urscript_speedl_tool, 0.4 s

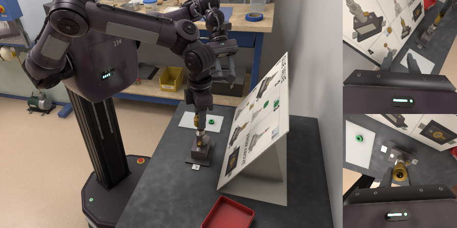R 54 531 670, 0 100 0, 16 0 -99, 35. L 167 489 880, 14 71 -69, -98 0 -20, 36. Base. Camera 670, -4 60 80, 100 7 0

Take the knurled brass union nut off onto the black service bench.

speedl(in_tool([-0.013, 0.018, -0.106, 0.00, -0.01, 0.00]), a=5) # right
rq_move(254) # right
speedl(in_tool([0.000, 0.000, 0.000, 0.00, 0.00, 0.00]), a=5) # left
rq_move(172) # left
set_base([0.000, 0.000, 0.000])
